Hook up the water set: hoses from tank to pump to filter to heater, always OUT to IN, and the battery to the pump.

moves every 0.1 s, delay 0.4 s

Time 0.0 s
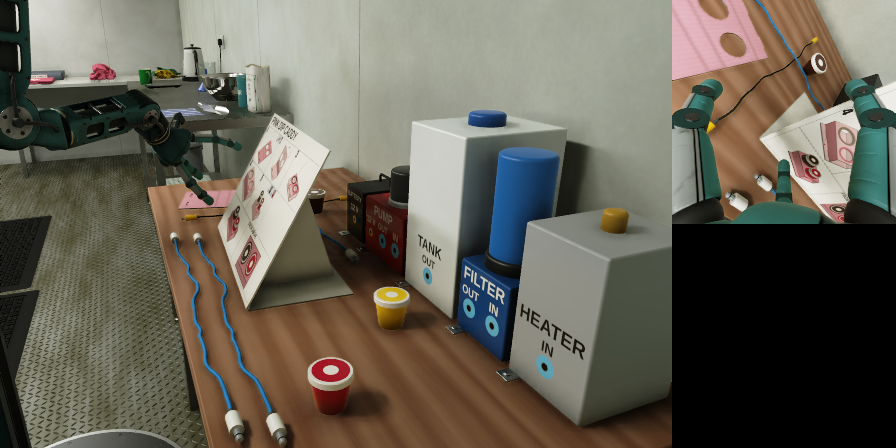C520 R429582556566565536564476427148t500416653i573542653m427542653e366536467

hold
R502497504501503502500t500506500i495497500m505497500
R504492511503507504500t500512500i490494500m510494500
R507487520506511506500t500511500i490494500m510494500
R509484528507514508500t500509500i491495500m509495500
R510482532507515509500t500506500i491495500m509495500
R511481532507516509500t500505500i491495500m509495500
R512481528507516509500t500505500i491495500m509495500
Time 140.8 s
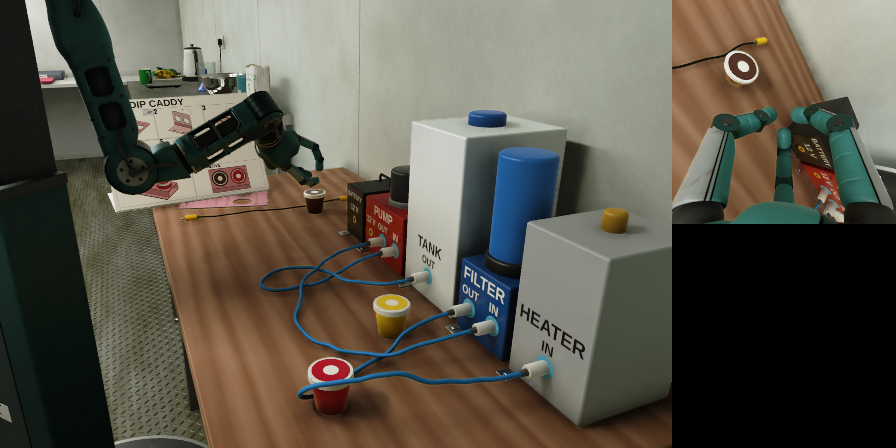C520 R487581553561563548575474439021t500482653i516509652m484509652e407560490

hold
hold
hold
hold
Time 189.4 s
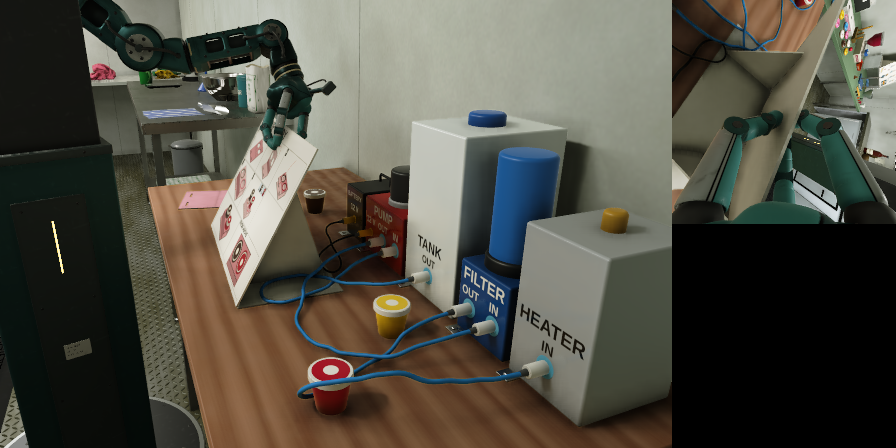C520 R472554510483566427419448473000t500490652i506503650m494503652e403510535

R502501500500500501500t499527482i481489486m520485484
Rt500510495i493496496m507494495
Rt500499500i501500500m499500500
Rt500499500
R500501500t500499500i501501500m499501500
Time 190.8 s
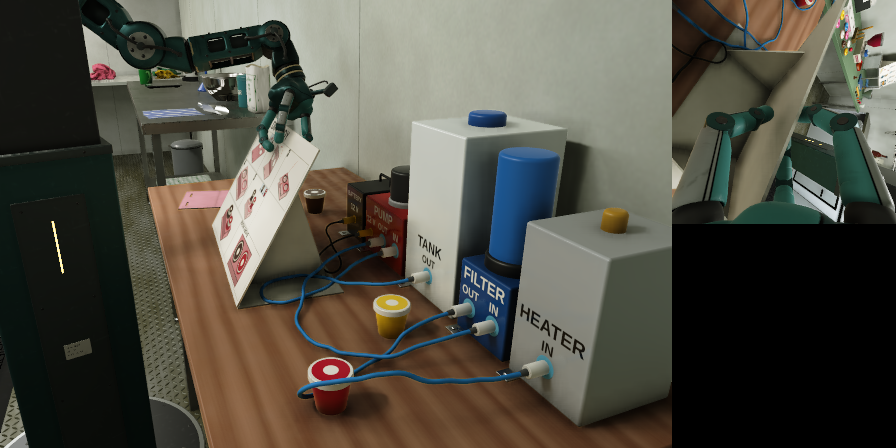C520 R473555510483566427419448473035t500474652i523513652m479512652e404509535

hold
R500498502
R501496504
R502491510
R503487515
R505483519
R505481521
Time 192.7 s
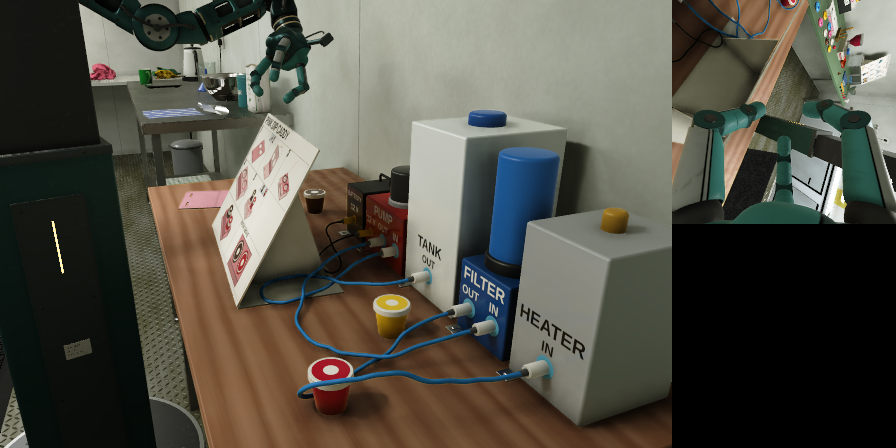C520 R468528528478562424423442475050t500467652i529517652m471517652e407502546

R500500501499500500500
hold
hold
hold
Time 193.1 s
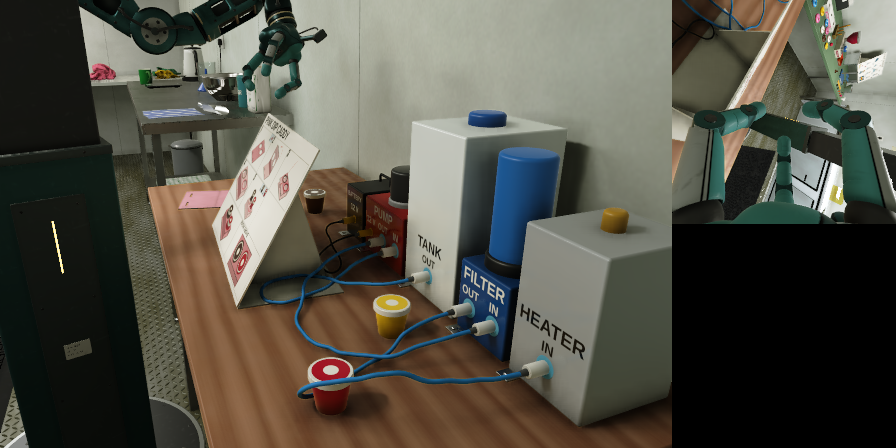C520 R466527527477561424424440475050t500467652i529517652m471517652e407502546

hold
hold
hold
hold
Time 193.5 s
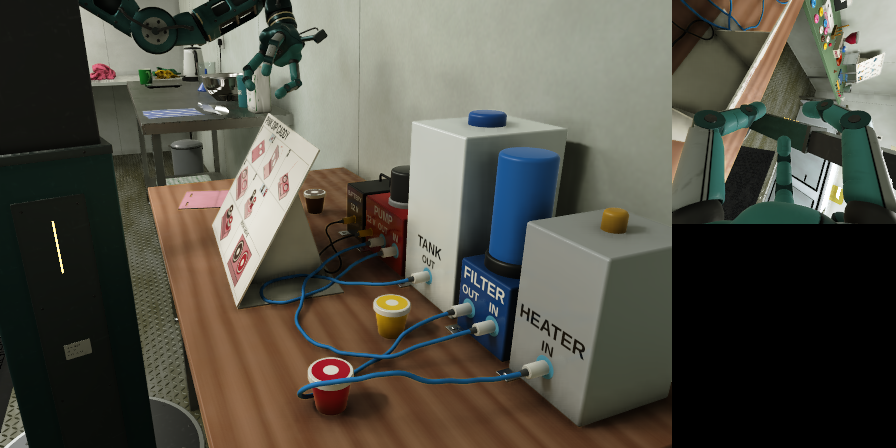C520 R466527527477561424424440475050t500467652i529517652m471517652e407502546

hold
hold
hold
hold
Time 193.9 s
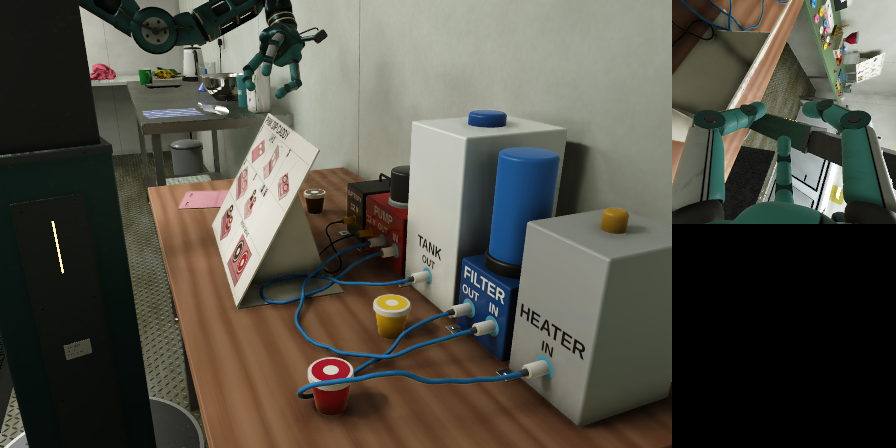C520 R466527527477561424424440475050t500467652i529517652m471517652e407502546

hold
hold
hold
hold
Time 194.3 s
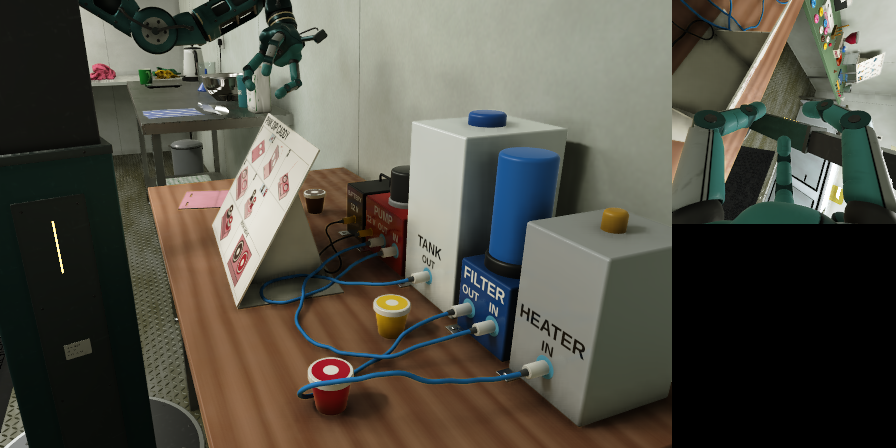C520 R466527527477561424424440475050t500467652i529517652m471517652e407502546

done
